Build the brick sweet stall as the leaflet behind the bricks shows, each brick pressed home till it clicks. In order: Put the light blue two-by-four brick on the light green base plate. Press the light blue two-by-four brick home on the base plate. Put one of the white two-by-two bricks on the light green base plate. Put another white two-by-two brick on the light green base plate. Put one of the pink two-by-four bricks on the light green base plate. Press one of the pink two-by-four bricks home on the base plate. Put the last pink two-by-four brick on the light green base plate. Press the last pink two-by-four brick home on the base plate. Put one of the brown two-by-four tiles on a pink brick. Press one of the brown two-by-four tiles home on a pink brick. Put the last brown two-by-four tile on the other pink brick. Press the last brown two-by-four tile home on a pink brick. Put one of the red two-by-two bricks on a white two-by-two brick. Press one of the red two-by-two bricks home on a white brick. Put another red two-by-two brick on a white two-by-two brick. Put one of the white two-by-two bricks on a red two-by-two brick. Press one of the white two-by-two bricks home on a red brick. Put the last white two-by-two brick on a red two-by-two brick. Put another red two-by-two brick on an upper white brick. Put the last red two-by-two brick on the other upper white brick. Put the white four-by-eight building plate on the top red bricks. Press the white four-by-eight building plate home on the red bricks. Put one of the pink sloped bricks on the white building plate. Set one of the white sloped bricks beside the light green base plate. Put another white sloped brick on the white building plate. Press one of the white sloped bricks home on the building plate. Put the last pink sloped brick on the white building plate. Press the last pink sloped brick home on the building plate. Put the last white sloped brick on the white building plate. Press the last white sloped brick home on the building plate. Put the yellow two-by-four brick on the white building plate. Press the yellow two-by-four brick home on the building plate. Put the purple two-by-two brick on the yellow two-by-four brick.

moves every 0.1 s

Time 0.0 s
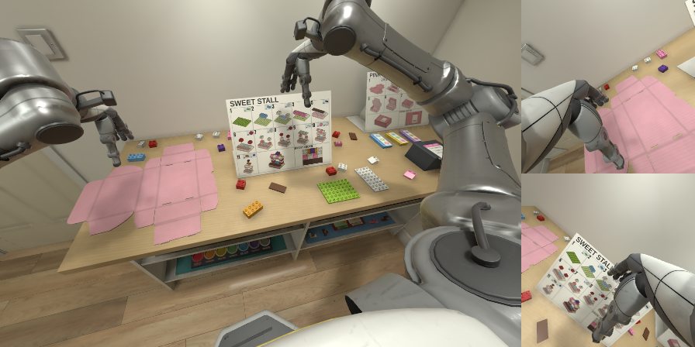C545 R522550386500600500465500594104t509490633i525612635m507613635r489613631e605542338 L403572351500600500535500406104t509510633i525388635m506387635r489387631e355556267 E479544

R500499499 L500499499
Li499500500m500502500
Li497500500m499521498r499511501
Li494500500m498547484r499545493
Li493500500m500559458r500564468
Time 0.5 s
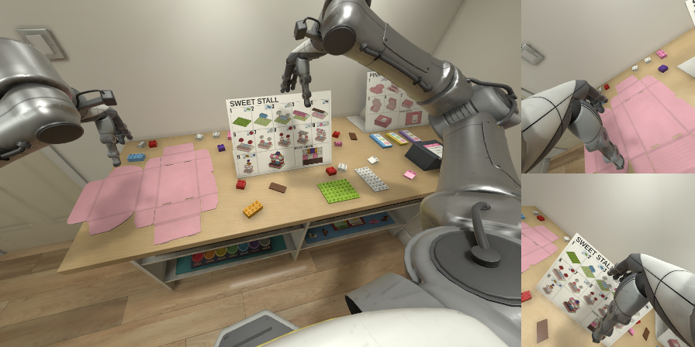C545 R522550386500600500465500594104t509490633i525612635m507613635r489613631e605542338 L403572351500600500535500406089t509510633i521388635m505422627r488416630e355556267 E479544

Lm501543453r501555443
Li497500500m502519466r502526448
hold
Lm500501493
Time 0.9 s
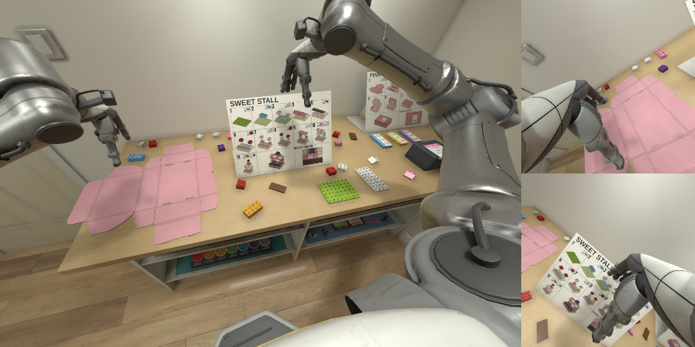C545 R522550386500600500465500594104t509490633i525612635m507613635r489613631e605542338 L403572351500600500535500406073t509510633i516388634m507453585r489457573e355556267 E479544

Lm500500495
R500497498 L500497498
R500491498e498493501 L500491498e501493501
R500483499e498486501 L500484499e501485500
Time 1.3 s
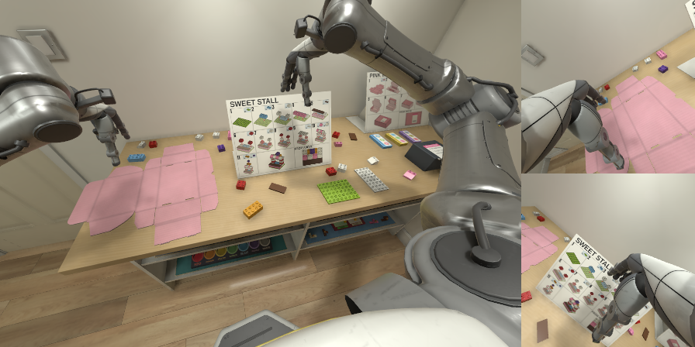C545 R522550386500600500465500594104t509490633i525612635m507613635r489613631e605543338 L403571351500600500535500406073t509510633i516388634m506453581r489457572e355556267 E479544

R500476499e498479502 L500476499e501479501
R500472498e497476502 L500472498e501476502
R500474498e497478502 L500474499e501478502
R500477499e497480502 L500477499e501480501
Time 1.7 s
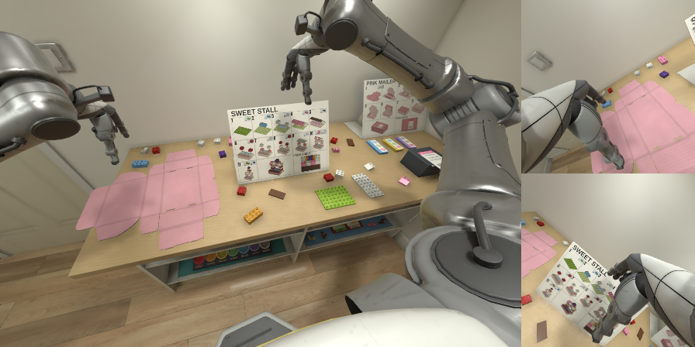C545 R522548386500600500465500594104t509490633i525612635m507613635r489613631e605543338 L403570351500600500535500406073t509510633i516388634m506453581r489457572e355556268 E479544

R500478499e498480502 L500478499e501479501
R500475499e498478501 L500476499e501478500
R500476498e498478501 L500477498e501478500
R500476498e498478501 L500476498e501477500
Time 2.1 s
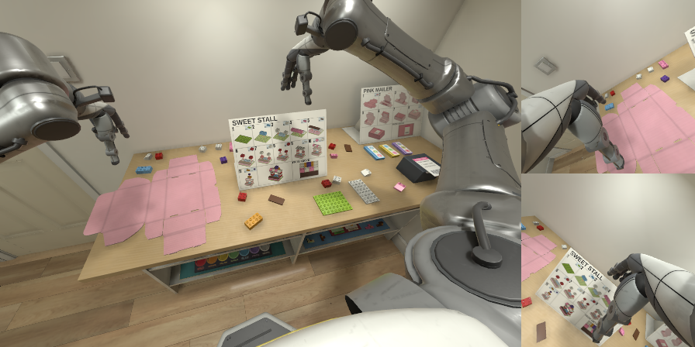C545 R522549386500600500465500594104t509490633i525612635m507613635r489613631e605543338 L403570351500600500535500406073t509510633i516388634m506453581r489457572e355556268 E479544

R500478498e499479501 L500478499e500479500
R500483499e500482501 L500483499e500483500
R500491499e499490501 L500492499e500491500
hold
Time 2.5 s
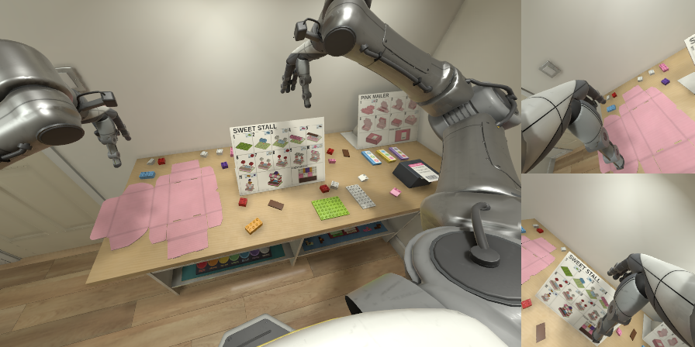C545 R522550386500600500465500594104t509490633i525612635m507613635r489613631e605542338 L403572351500600500535500406073t509510633i516388634m506453581r489457572e355556267 E479544

hold
hold
hold
L500498498
B500500498
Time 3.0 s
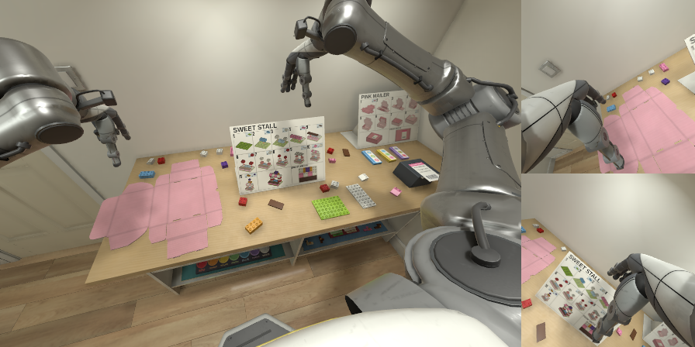C545 R522550386500600500465500594104t509490633i525612635m507613635r489613631e605542338 L403572351500600500535500406073t509510633i516388634m506453581r489457572e355555267 E479544

B502501491
B504503480
B507506468
B509507457
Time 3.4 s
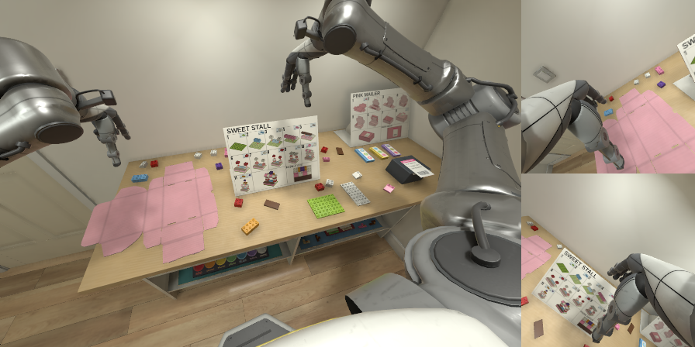C545 R522550386500600500465500594104t509490633i525612635m507613635r489613631e605542338 L403572351500600500535500406073t509510633i516388634m506453581r489457572e355555267 E479544

B511508447
B513509439
B514511431
B516512425
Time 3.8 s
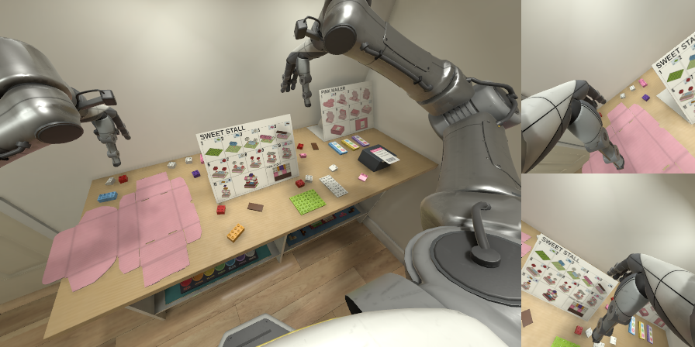C545 R522550386500600500465500594104t509490633i525612635m507613635r489613631e605542338 L403572351500600500535500406073t509510633i516388634m506453581r489457572e355555267 E479544

B517512421
B518512418
B517512417
B517512418
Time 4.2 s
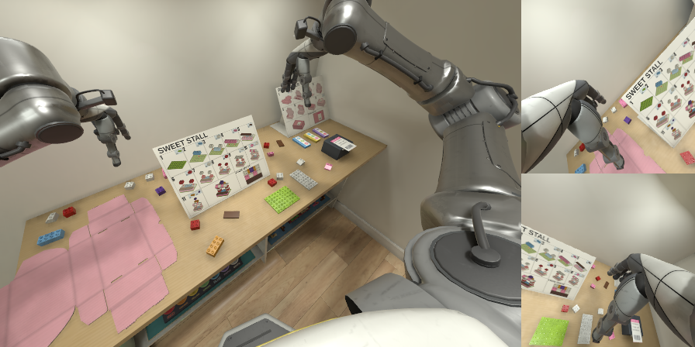C545 R522550386500600500465500594104t509490633i525612635m507613635r489613631e606542337 L403572351500600500535500406073t509510633i516388634m506453581r489457572e355555267 E479544

B517512419
B516511424
B514511430
B513510437
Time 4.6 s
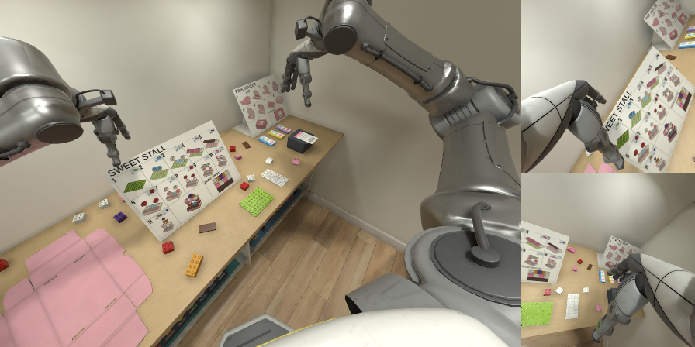C545 R522550386500600500465500594104t509490633i525612635m507613635r489613631e605542337 L403572351500600499535500406073t509510633i516388634m506453581r489457572e355555267 E479544

B511509446
B509507455
B507505466
B505503477
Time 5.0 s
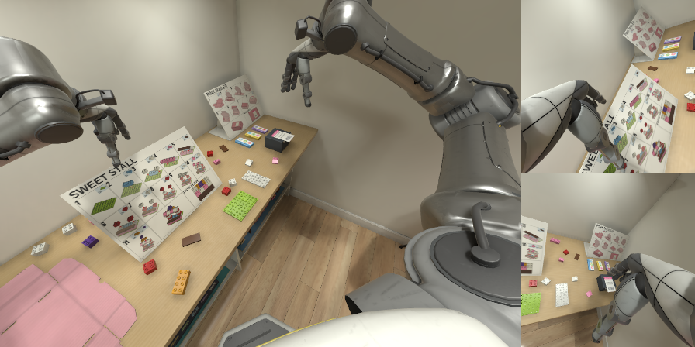C545 R522550386500600500465500594104t509490633i525612635m507613635r489613631e605542337 L403572351500600500535500406073t509510633i516388634m506453581r489457572e355555267 E479544

B502502490
hold
hold
hold
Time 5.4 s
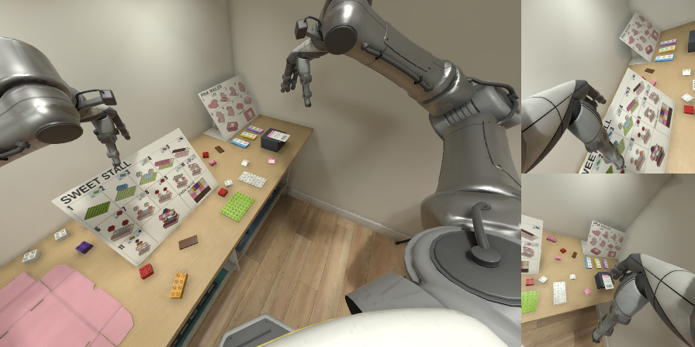C545 R522550386500600500465500594104t509490633i525612635m507613635r489613631e605542338 L403572351500600500535500406073t509510633i516388634m506453581r489457572e355555267 E479544

hold
hold
hold
E513499
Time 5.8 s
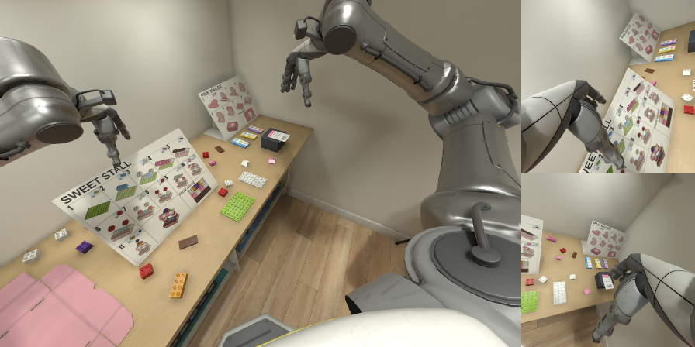C545 R522550386500600500465500594104t509490633i525612635m507613635r489613631e605542337 L403572351500600500535500406073t509510633i516388634m506453581r489457572e355555267 E479544

E539498
E574496
E606494
E628492
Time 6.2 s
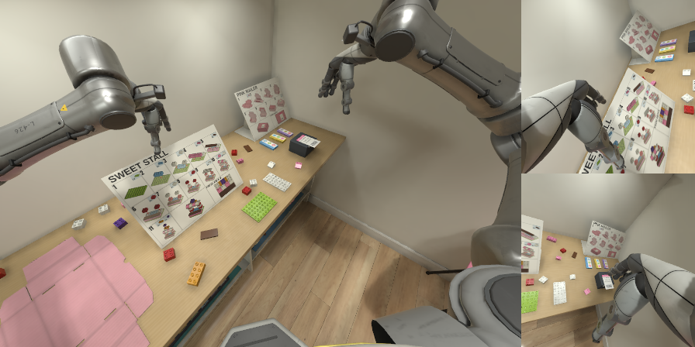C544 R548550379500600500482500598104t509490633i525612635m507613635r489613631e622542317 L425572365500600500518500402073t509510633i516388634m506453581r489457572e363555291 E489544

E634492
E623493
E597494
E561496
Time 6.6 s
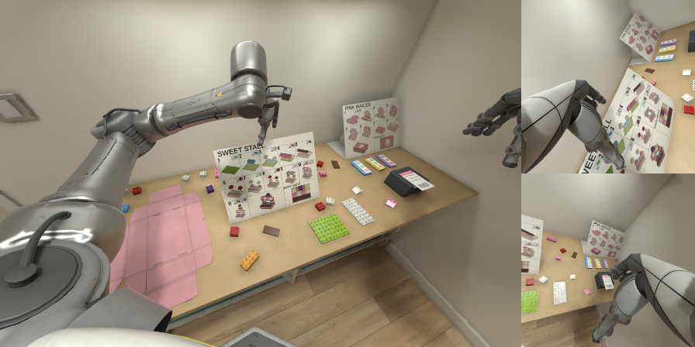C542 R621551326500600500539500592104t509490633i525612635m507613635r489613631e648543233 L511572382500600500461500408073t509510633i516388634m506453581r489457572e418556354 E523542

hold
hold
hold
hold
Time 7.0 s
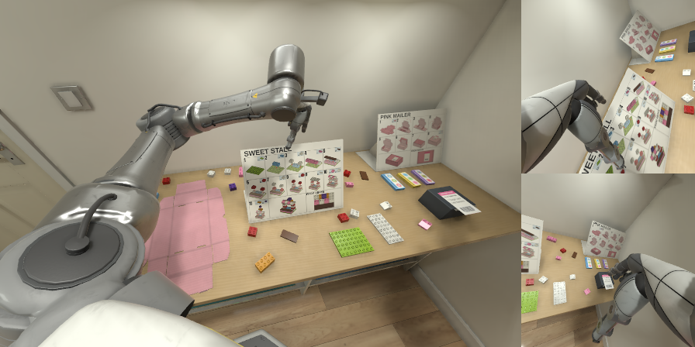C542 R630551312500600500548500588104t509490633i525612635m507613635r489613631e647543217 L527573380500600500452500412073t509510633i516388634m506453581r489457572e431556362 E529541

hold
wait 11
L499490499t501496501i500506501
L498479498500501500500t501493501i500509501
L496466496500503500500t502490501i500511501
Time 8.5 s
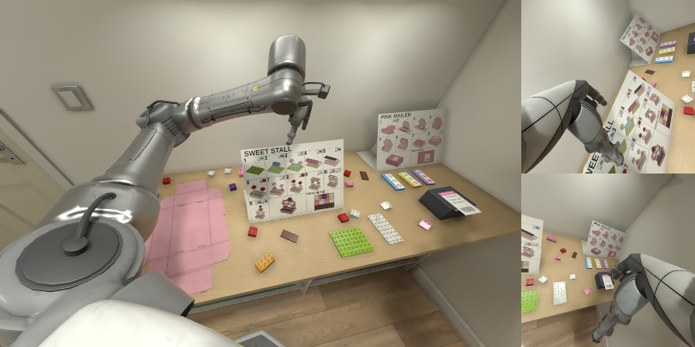C542 R630551312500600500548500588104t509490633i525612635m507613635r489613631e647543217 L526567379500600500451500413064t510505634i516395635m506453581r489457572e432554362 E529541

L494461492500506500500t502489500i500511500
L490470486500511500500t502490500i500511500
L486485481500517500500t502491500i500511500
L483503479500519500500t502491500i500511500
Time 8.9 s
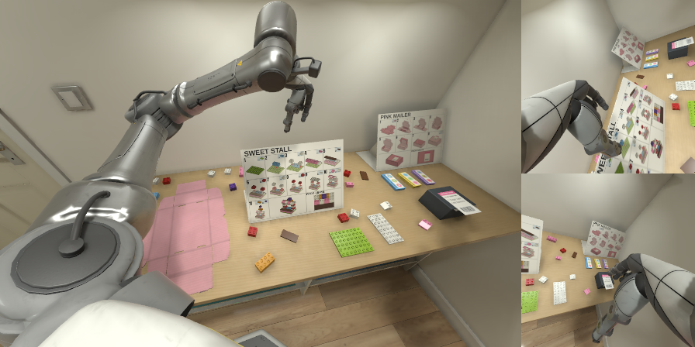C542 R630551312500600500548500588104t509490633i525612635m507613635r489613631e647543217 L522557374500600500436500423045t511493634i516409635m506453581r489457572e428548361 E529541

L481517478500520500500t502490500i500510500
L477527479499520500500t502490500i500505500
L472532481499520500500t500499500i500503500
L463533486499518500500t500491499i501512498m500500498r500500498
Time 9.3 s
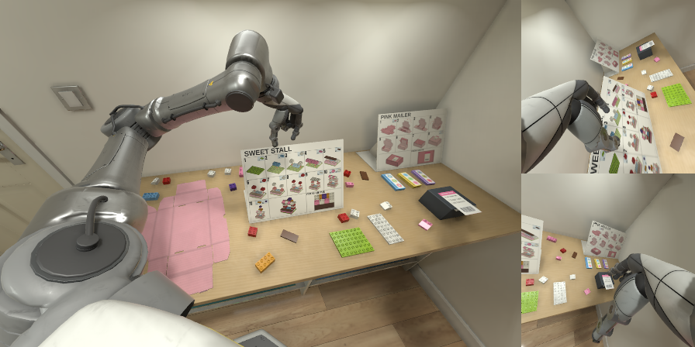C542 R630551312500600500548500588104t509490633i525612635m507613635r489613631e647543217 L513569366499600501417500444033t513484634i517417635m506453581r489457572e413555357 E529541

L454532492499515500500t500502500i500501500m500500499r500500499
L448528498499511499500t500498500
L446525503500508500500m500500501r500500501
L446521507500505500500t500499500
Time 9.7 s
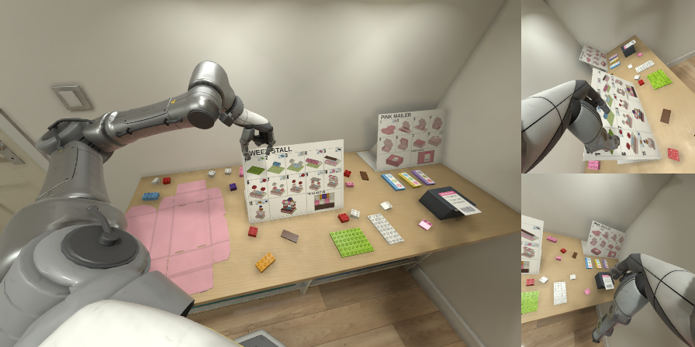C542 R630551312500600500548500588104t509490633i525612635m507613635r489613631e648543217 L492580366500600501410500457031t513482634i517417635m507453580r489457571e389557342 E529541

L446518510499503500500t500499500
L446516512t500499500
L447514513
L449513513500499501500e475490465
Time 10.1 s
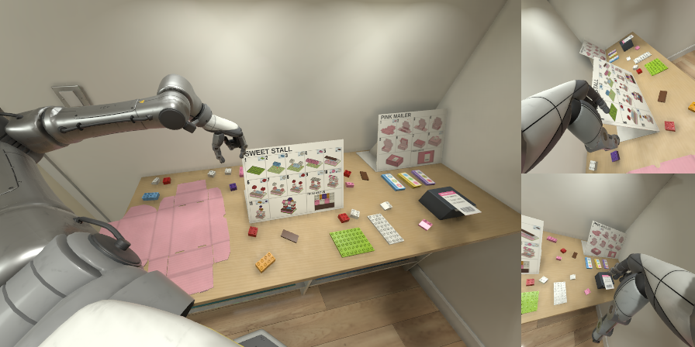C542 R630551313500600500548500588104t509490633i525612635m507613635r489613631e648543217 L471586371501600500409501459030t513481634i517417635m507453580r489457571e370544322 E529541

L450513512500498501500e480519473
L448514512500495501500e482535475
L444514512500493501500
L443514511499490501500
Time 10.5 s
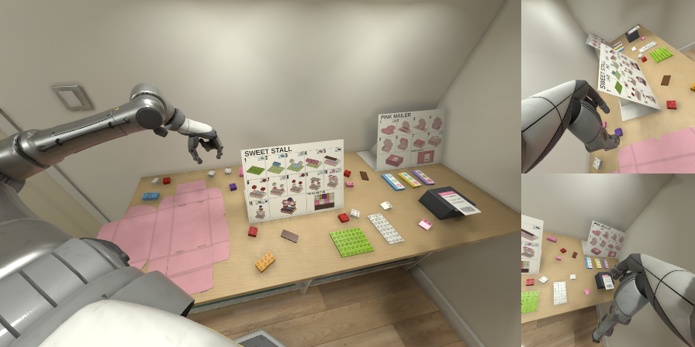C542 R630551313500600500548500588104t509490633i525612635m507613635r489613631e648543217 L449592377501600500412501453030t513481634i517417635m507453580r489457571e362556310 E529541

L443513511499488501500
L444513510500486502500
L444513510500484502500
L446513509499482501500
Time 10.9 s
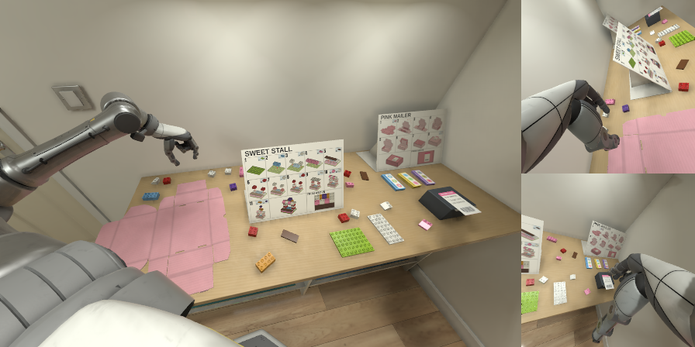C542 R630551313500600500548500588104t509490633i525612635m507613635r489613631e648543218 L426597382501600501423501436030t513481634i517417635m507453580r489457571e358567299 E529541

L447513509499481501500
L450511507500480501500
L453510506500480501500
L457510505499480501500
